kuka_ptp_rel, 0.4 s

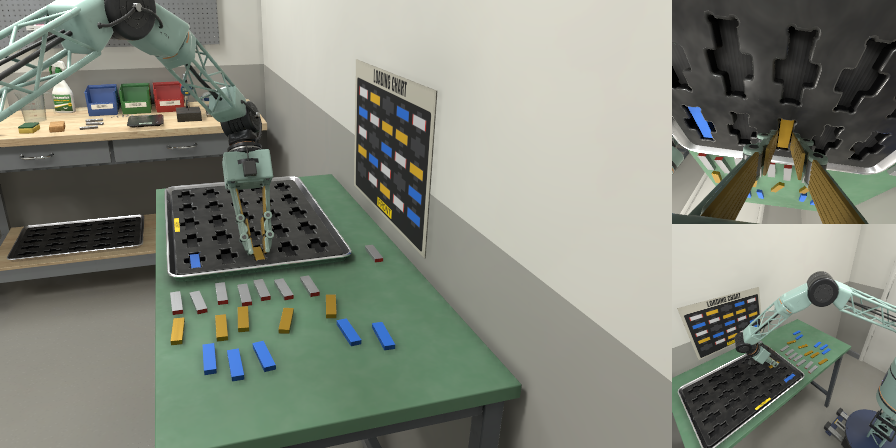R joints -46 63 70 -25 74 -32, 708 504 35, 0 -57 -82, 100 0 0, 30. Torso joints 227. Base. Camera 534 -812 651, 26 88 -39, 96 -28 0

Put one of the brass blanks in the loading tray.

PTP_REL {A1 0.19, A2 -1.41, A3 0.71, A4 0.31, A5 0.18, A6 -0.26}
GRIP(26.2)
